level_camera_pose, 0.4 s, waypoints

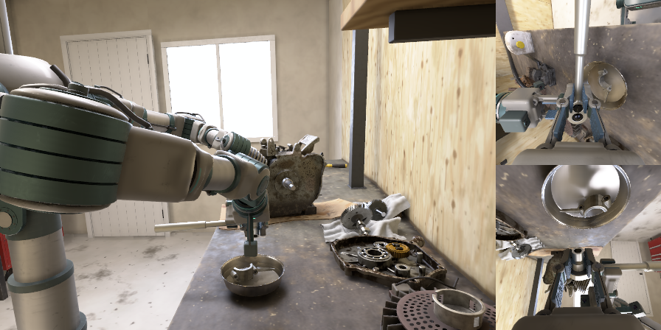R 4 268 685, 6 71 70, -100 5 3, 22. L -49 252 706, -5 71 -70, 7 70 71, 13. Base. Camera 404, -1 17 99, 100 5 0
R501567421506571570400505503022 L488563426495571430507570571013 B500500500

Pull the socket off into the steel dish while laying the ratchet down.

R501569419506571570400505503000 L488563426494571430506570571007
